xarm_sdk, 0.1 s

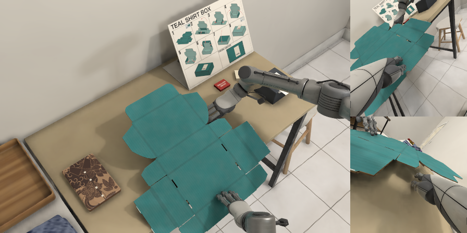R 763 -227 -18, 15 15 -98, 15 97 17, 39, tips 31 105 101, 29 155 104, 5 165 110, -19 157 105. L 394 30 -25, -2 1 -100, -94 34 3, 39, tips 30 -105 101, 29 -155 104, 5 -164 111, -19 -156 105. Base. Camera 151 529 1148, 49 -41 -77, -64 -77 1
right.set_servo_cartesian([763.3, -227.3, -17.5, 170.1, 7.2, 170.0])
right.set_gripper_position(320)
right.move_thumb(30.5, 104.9, 100.8)
right.move_index(28.7, 155.2, 104.3)
right.move_middle(4.9, 165.1, 110.3)
right.move_ring(-18.5, 156.7, 105.2)
left.set_servo_cartesian([393.9, 29.9, -24.9, 178.4, 0.2, -109.9])
left.set_gripper_position(317)
left.move_thumb(30.5, -104.7, 101.0)
left.move_index(28.7, -154.6, 104.5)
left.move_middle(4.8, -164.4, 111.1)
left.move_ring(-18.9, -156.5, 104.7)
base.move(0.0, 0.0, 0.0)

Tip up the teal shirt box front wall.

right.set_servo_cartesian([774.2, -206.5, -17.9, 170.4, 8.6, 173.6])
right.set_gripper_position(319)
right.move_thumb(30.2, 105.0, 100.9)
right.move_middle(5.2, 164.4, 111.0)
left.set_servo_cartesian([393.3, 31.1, -21.7, 178.0, 0.1, -109.8])
left.set_gripper_position(311)
left.move_thumb(30.2, -104.7, 101.0)
left.move_middle(4.6, -162.4, 113.3)
left.move_ring(-18.9, -155.7, 105.6)
base.move(0.1, 0.0, 0.0)
